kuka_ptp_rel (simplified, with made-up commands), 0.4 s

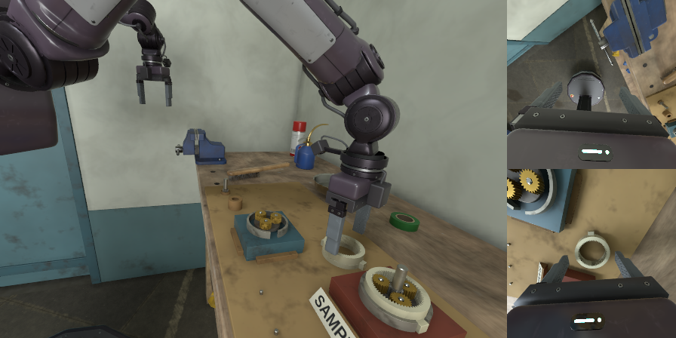R joints 16 121 -65 80 -48 36 12, 195 -725 59, 0 -1 -100, 87 -49 0, 88. L joints 131 -4 -117 70 -78 48 159, 511 -35 240, 0 0 -100, 0 -100 0, 110. Torso joints 715. Base. Camera -196 -670 291, 90 30 -31, 33 -94 6

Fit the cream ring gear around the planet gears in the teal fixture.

R: PTP_REL {A1 -0.51, A2 -0.51, A3 0.34, A4 -0.86, A5 -0.04, A6 0.21, A7 -0.23}
